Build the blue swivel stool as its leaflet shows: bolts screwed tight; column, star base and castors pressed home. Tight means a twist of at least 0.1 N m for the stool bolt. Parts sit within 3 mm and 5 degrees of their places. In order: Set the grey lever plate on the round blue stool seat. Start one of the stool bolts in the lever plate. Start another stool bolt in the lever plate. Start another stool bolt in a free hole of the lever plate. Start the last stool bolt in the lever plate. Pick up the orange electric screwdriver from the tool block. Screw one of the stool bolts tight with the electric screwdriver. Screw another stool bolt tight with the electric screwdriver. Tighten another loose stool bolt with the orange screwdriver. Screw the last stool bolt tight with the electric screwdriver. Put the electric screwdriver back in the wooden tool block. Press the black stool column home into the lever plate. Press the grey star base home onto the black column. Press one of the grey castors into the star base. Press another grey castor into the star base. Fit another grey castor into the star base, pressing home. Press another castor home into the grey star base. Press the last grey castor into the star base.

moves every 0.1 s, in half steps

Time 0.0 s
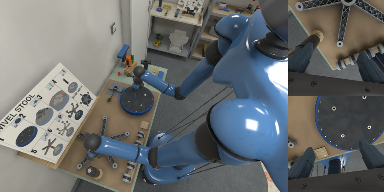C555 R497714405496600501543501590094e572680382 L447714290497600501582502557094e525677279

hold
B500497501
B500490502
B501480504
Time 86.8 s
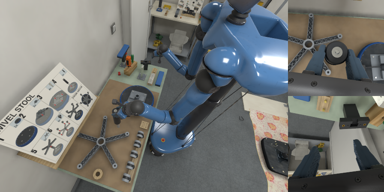C555 R542717522489582556402500480072e610698446 L465691350443577528545500589044e558696344

L543482604502524502500
L543482604502524502500
L543482604500524500500
L545482604500524500500
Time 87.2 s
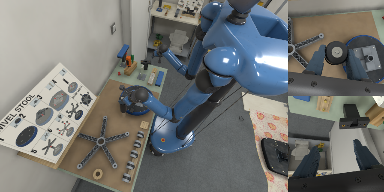C555 R542717522489582556402500480072e610698446 L474688373450578538560500580044e562697348

L545482604502524502500
L547484604502526502500
L547484604502526502500
L547486602502524502500
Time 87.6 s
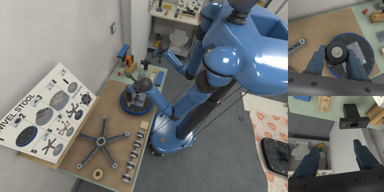C555 R542717522489582556402500480072e610698446 L484686395457577547574500568044e563697351

L547488602502524502500
L549492602502526502500
L549498600502526502500
L546510588502526500500
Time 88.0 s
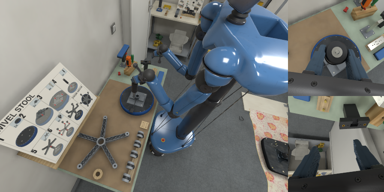C555 R542717522489582556402500480072e610698446 L494686417466577554585500553044e563697356

L540520570502524500500
L524524543500516500500
L511522517500508502500
L504512504
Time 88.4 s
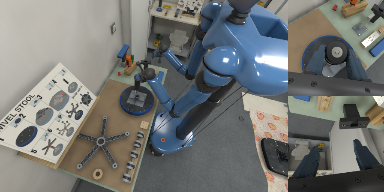C555 R542718522489582556402500480072e610698446 L498692425471577557590501544044e565697356

L502502498502500500500
hold
L502494500
hold
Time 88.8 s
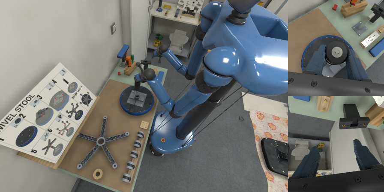C555 R542717522489582556402500480072e610698446 L498692425472577558590500544044e565697356

L502498500500500500500
L502502498500500498500
L502504496498500498500
L502504496498500498500
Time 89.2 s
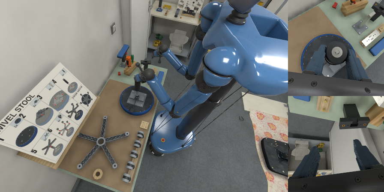C555 R542717522489582556402500480072e610698446 L498693425473578556590499544044e565697356

L504508498
L504512500
L502514500
L502512498
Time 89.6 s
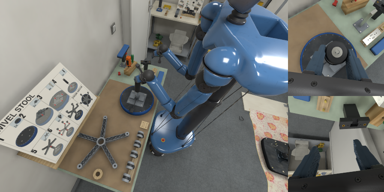C555 R542717522489582556402500480072e610698446 L498697425473578556590499544044e567698355

L502506498
hold
hold
L502504500
L502516500
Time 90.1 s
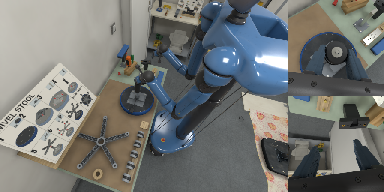C555 R542717522489582556402500480072e610698446 L498699425473578556590499544044e568698354

L502520500
L500518500
L500518504498500498500
L498520506
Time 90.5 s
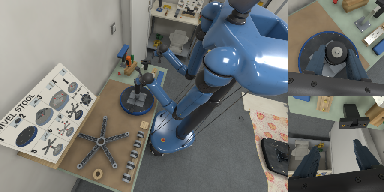C555 R542717522489582556402500480072e610698446 L498703425473578556590499544044e570698353

L498526506496500496500
L498534508
L495532514
L495530512
